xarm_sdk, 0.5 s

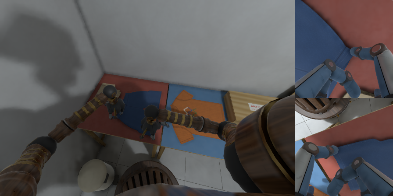R 406 -114 37, -1 0 -100, 100 -1 -1, 46, tips 0 -33 179, -26 0 113, 0 32 179, -136 0 162. L 603 97 40, -1 0 -100, -68 73 1, 50, tips 0 35 179, -26 0 113, 0 -35 179, -139 0 161. Base. Camera 107 -18 891, 57 -14 -81, -24 -97 0
right.set_servo_cartesian([406.2, -114.0, 36.9, -179.6, -0.1, 89.6])
right.set_gripper_position(198)
right.move_thumb(0.0, -32.6, 179.0)
right.move_index(-25.9, 0.0, 113.2)
right.move_middle(0.0, 32.5, 178.7)
right.move_ring(-136.5, 0.0, 162.4)
left.set_servo_cartesian([603.4, 97.4, 40.3, 179.5, -0.2, -137.0])
left.set_gripper_position(219)
left.move_thumb(0.0, 34.9, 179.2)
left.move_index(-25.7, 0.0, 113.4)
left.move_middle(0.0, -35.1, 179.1)
left.move_ring(-138.7, 0.0, 161.4)
base.move(0.0, 0.0, 0.0)

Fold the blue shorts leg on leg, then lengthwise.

right.set_servo_cartesian([407.7, -114.1, 23.8, -180.0, 0.4, 89.6])
right.set_gripper_position(197)
right.move_thumb(0.0, -32.5, 179.0)
right.move_index(-25.3, 0.0, 113.5)
right.move_middle(0.0, 32.1, 178.6)
right.move_ring(-138.5, 0.0, 160.7)
left.set_servo_cartesian([606.7, 94.0, 23.9, 179.7, -0.1, -135.5])
left.move_thumb(0.0, 35.1, 179.3)
left.move_index(-25.8, 0.0, 114.3)
left.move_middle(0.0, -34.8, 179.0)
left.move_ring(-138.9, 0.0, 160.5)
base.move(-0.2, 0.0, 0.0)
